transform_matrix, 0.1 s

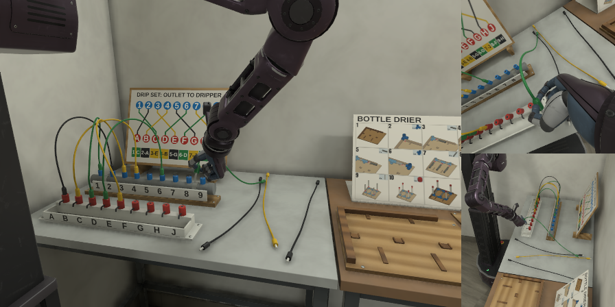R 311 -192 178, 7 84 -54, 71 -42 -57, 2, tips 16 28 90, 17 48 92, 6 38 52, -9 36 47, -18 35 42. Base. Camera -335 -496 420, 92 30 -27, 31 -95 -1
matrix: 0.704 0.707 0.066 0.311 0.347 -0.424 0.837 -0.192 0.620 -0.566 -0.544 0.178; gripper: 0.002; thumb: 0.016 0.028 0.090; index: 0.017 0.048 0.092; middle: 0.006 0.038 0.052; ring: -0.009 0.036 0.047; little: -0.018 0.035 0.042
base: 0.000 0.000 0.000

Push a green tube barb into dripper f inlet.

matrix: 0.604 0.797 0.014 0.314 0.370 -0.296 0.881 -0.170 0.706 -0.527 -0.473 0.179; gripper: 0.000; thumb: 0.017 0.037 0.086; index: 0.018 0.038 0.086; ring: -0.009 0.036 0.046; little: -0.018 0.034 0.043
